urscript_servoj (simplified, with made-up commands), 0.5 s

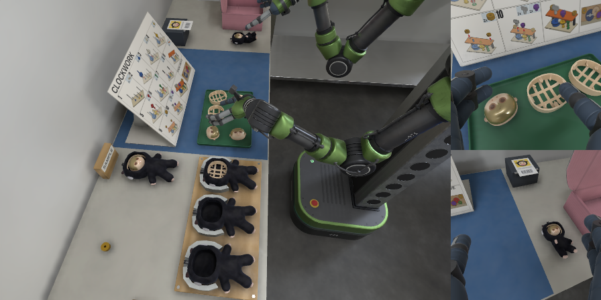R joints 18 13 139 38 -100 88, 571 -315 219, 77 -29 -57, -27 -96 13, 126, tips 0 -75 146, 12 74 147, -12 74 147. L joints -1 12 110 50 -83 59, 665 93 88, 81 -22 -54, -33 -94 -11, 78, tips 0 48 146, 12 -47 147, -12 -47 147. Torso joints 489. Camera 544 691 775, 9 -53 -84, -99 -14 -1
right: servoj([0.3107, 0.2190, 2.4307, 0.6597, -1.7466, 1.5430])
right: rq_move(0)
right: set_thumb([0.000, -0.075, 0.146])
right: set_index([0.012, 0.074, 0.147])
right: set_middle([-0.012, 0.074, 0.147])
left: servoj([-0.0262, 0.2014, 1.9146, 0.8765, -1.4484, 1.0243])
left: rq_move(98)
left: set_thumb([0.000, 0.048, 0.146])
left: set_index([0.012, -0.047, 0.147])
left: set_middle([-0.012, -0.047, 0.147])
set_torso([0.489])

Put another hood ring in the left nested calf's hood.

right: servoj([0.3112, 0.2187, 2.4312, 0.6607, -1.7466, 1.5428])
left: servoj([-0.1746, 0.3078, 1.6686, 0.9568, -1.4194, 0.8425])
left: rq_move(97)
left: set_thumb([0.000, 0.049, 0.146])
left: set_index([0.012, -0.046, 0.147])
